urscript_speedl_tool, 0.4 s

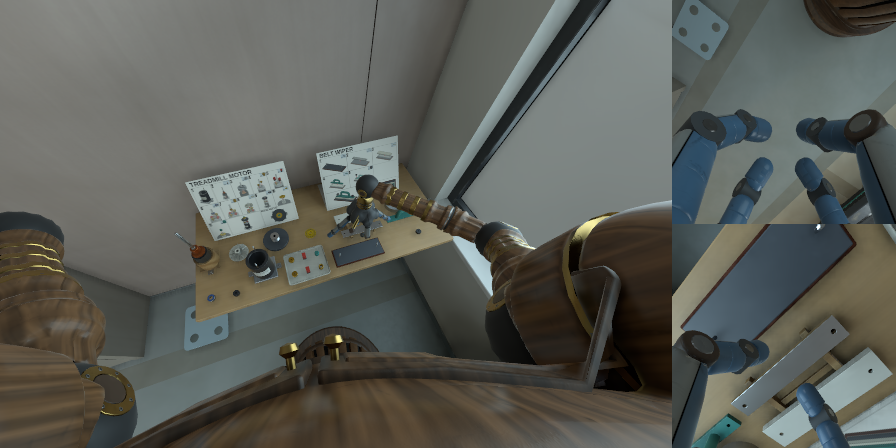R 110 877 523, 0 100 0, -32 0 95, 45, tips 0 -33 179, 143 0 160, 0 32 178, -139 0 163. L -575 624 -219, 0 100 0, 98 0 18, 40, tips 0 30 179, 30 0 179, 0 -29 179, -30 0 179. Base. Head -10 58. Camera 1798, 0 85 53, 100 0 0

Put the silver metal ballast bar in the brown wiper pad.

speedl(in_tool([-0.037, 0.038, 0.044, 0.00, 0.00, 0.00]), a=5) # right
rq_move(191) # right
set_thumb([0.000, 0.000, 0.000]) # right
set_index([0.001, 0.000, -0.003]) # right
set_middle([0.000, 0.000, 0.000]) # right
set_ring([0.003, 0.000, 0.002]) # right
speedl(in_tool([0.000, 0.000, 0.000, 0.00, 0.00, 0.00]), a=5) # left
rq_move(203) # left
set_thumb([0.000, 0.000, 0.000]) # left
set_index([0.000, 0.000, 0.000]) # left
set_middle([0.000, 0.000, 0.000]) # left
set_ring([0.000, 0.000, 0.000]) # left
set_base([0.000, 0.000, 0.000])
set_head([0.00, 0.00])
